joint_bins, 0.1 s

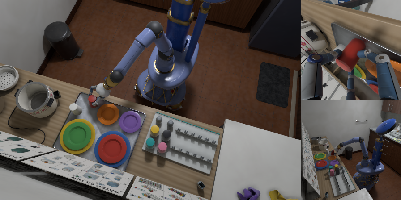R joints 34 13 16 101 -40 30 -68, 582 -263 71, 51 -47 -72, 32 88 -34, 48, tips 0 -34 146, 24 14 144, -30 17 146. Torso joints 271. Base. Camera 851 232 1282, -32 -14 -94, -41 91 1

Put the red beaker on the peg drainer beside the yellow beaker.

129 127 130 126 131 131 123 59 128 128 128 129 128 128 127 128 128 128 128 128 128
